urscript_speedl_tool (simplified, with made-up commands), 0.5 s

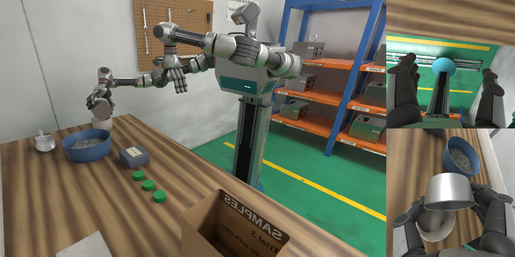R -486 353 1019, 11 61 -78, -66 -54 -52, 88, tips 0 -56 145, 23 46 147, 0 49 146, -23 46 147. L -100 219 957, 0 100 0, -68 0 73, 126, tips 0 76 145, 23 -74 147, 0 -74 147, -23 -74 147. Base. Camera 481, 0 42 91, 100 -1 0

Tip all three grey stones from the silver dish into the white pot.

right: speedl(in_tool([-0.023, 0.002, -0.003, -0.29, 0.18, 0.25]), a=5)
right: rq_move(107)
right: set_thumb([0.000, 0.000, 0.000])
right: set_index([0.000, 0.000, 0.000])
right: set_middle([0.000, 0.000, 0.000])
right: set_ring([0.000, 0.000, 0.000])
left: speedl(in_tool([0.000, 0.000, 0.000, 0.00, 0.00, 0.00]), a=5)
left: rq_move(0)
left: set_thumb([0.000, 0.000, 0.000])
left: set_index([0.000, 0.000, 0.000])
left: set_middle([0.000, 0.000, 0.000])
left: set_ring([0.000, 0.000, 0.000])
set_base([0.000, 0.000, 0.000])
